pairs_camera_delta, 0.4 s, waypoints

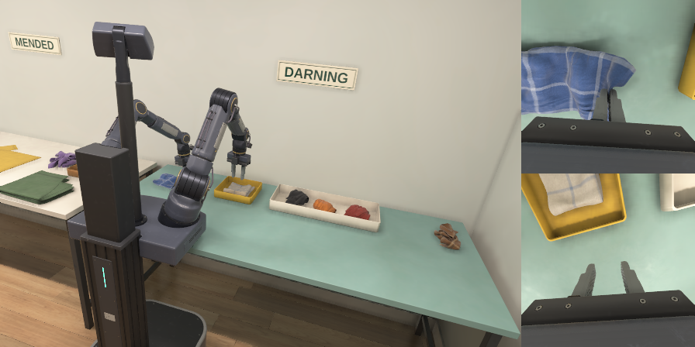R -115 13 1665, -8 91 40, 89 24 -38, 41. L -419 15 1879, 5 94 34, 91 10 -41, 2. Base. Camera 861, 8 -92 -40

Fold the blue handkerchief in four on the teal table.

R: position x=+0 y=+0 z=+0 | L: position x=-23 y=-21 z=+3 rotation rx=-2.9 ry=+1.4 rz=-6.3 grip=+2 | base forward=+0 left=+0 turn_left=+0.0
